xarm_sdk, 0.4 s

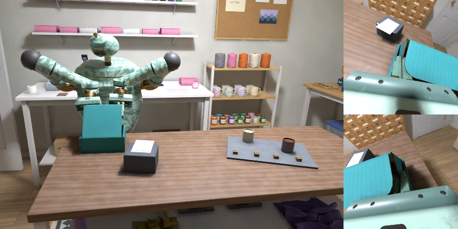R 511 -89 121, 85 -5 -52, -10 -99 -7, 3. L 507 66 134, 86 -1 -51, 4 -100 9, 2. Base. Camera 1704 80 528, -93 18 -31, 18 98 2
right.set_servo_cartesian([510.9, -88.6, 121.4, -172.3, -58.5, -12.2])
right.set_gripper_position(21)
left.set_servo_cartesian([507.0, 66.3, 134.0, 170.3, -59.1, 10.7])
left.set_gripper_position(16)
base.move(0.0, 0.0, 0.0)

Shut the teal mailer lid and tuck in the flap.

right.set_servo_cartesian([511.6, -89.0, 121.0, -172.1, -58.4, -12.3])
right.set_gripper_position(98)
left.set_servo_cartesian([507.9, 66.6, 133.7, 170.7, -58.5, 10.9])
left.set_gripper_position(0)
base.move(0.0, -0.2, 0.0)
